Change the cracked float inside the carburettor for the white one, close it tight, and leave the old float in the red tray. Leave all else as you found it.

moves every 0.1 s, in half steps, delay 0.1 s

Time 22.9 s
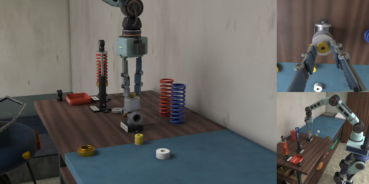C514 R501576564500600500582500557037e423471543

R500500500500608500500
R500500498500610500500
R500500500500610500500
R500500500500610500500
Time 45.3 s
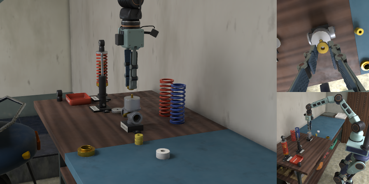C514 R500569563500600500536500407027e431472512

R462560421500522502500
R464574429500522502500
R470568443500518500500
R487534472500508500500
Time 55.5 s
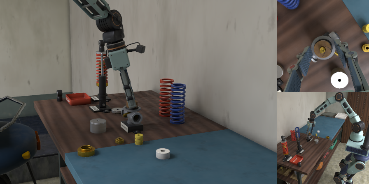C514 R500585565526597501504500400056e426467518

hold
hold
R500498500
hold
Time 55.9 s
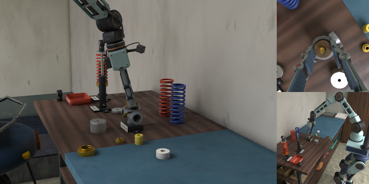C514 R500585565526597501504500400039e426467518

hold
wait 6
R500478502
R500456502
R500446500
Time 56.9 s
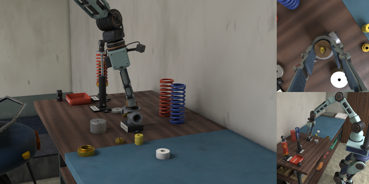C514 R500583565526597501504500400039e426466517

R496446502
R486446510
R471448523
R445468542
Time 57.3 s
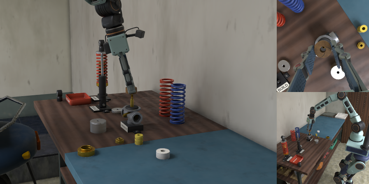C514 R499571566526597501504500400039e421461516

R424492558
R416508565
R418516567
R422520568
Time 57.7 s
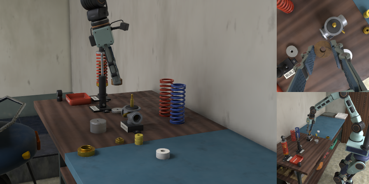C514 R484568577526596501504500400039e413456521

R422522572
R426522576
R430524578
R438524580
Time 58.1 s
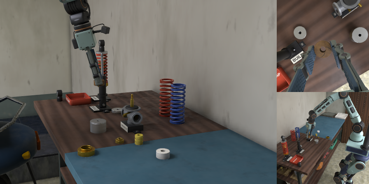C514 R467572593527596501504500400039e409456531

R439522586
R445522590502500502500
R451522592
R455524595
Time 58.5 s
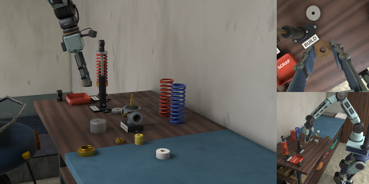C514 R454577611526596501504500400039e410460543

R459522597
R463522597
R467524599
R471526599
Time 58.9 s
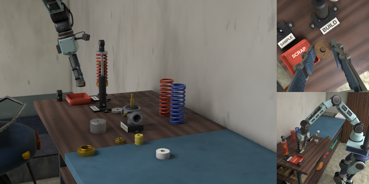C514 R445582633526597501504500400039e410470558

R473528595
R480530575
R486530552
R495518524
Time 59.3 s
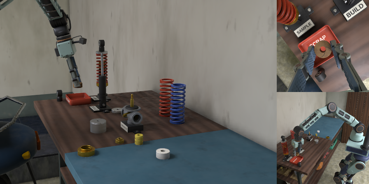C514 R439588653526597501504499400039e408484573

R498506508
hold
hold
R504514492
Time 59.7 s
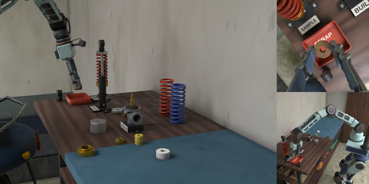C514 R439591656526597501504500400039e408487576

R508530488
R508542490
R502544496
R500538500
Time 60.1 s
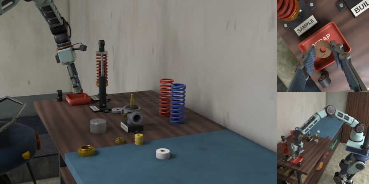C514 R440597654526597501504500400039e409488576

R500532500
R500526500
R500516502
R500508500
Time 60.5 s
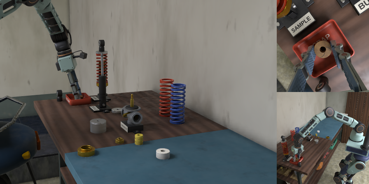C514 R440603654526597501504500400039e409492578

hold
hold
R500502500498500500512
hold
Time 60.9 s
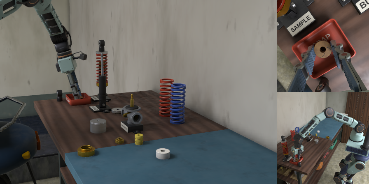C514 R440605654526597501504500400039e409492578

R500502500500500500500
hold
R502484500
R500460500
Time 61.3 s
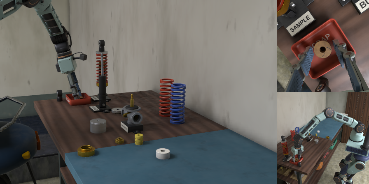C514 R440605654526597501504500400051e409493579

R500434492500500502500e505466476
R501414482500502504500
R509410460500504504506
R510424436500504504500
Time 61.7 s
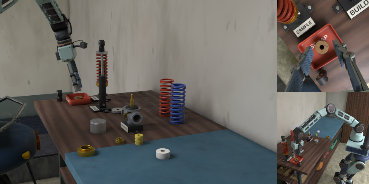C514 R440589651525597501503500400051e410485573

R514446418498502506500
R519468403498502506500
R521488397
R523500395498504504500
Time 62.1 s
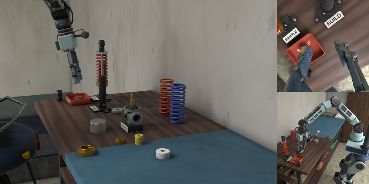C514 R443579632522598501501501400057e411470558

R523506397498504506500
R527506397
R529506395498504504500
R531506397498504504500
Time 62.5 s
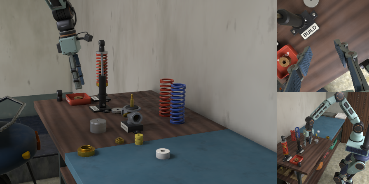C514 R449580609519598500499501400057e411461543

R533506401498502504500
R535506399498502506500
R541504399498504506500
R545504403
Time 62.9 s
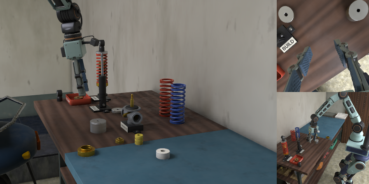C514 R456581586515599500497500400057e411456530

R547506405500502504500
R549506404500504504500
R555506406498504504500
R557506412498502504500
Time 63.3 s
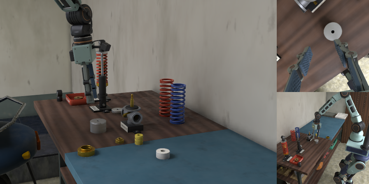C514 R466582565512599500495501400057e412455518

R563506410500502504500
R563506412500504504500
R565506416
R572506418498502502500
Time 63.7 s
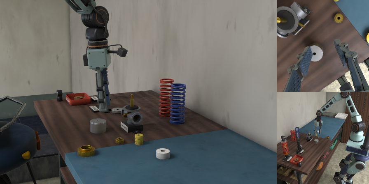C514 R480583546508600500493501400057e417458507

R574504420498504504500
R574504424500504504500
R576506426500502502500
R576506426500502502500
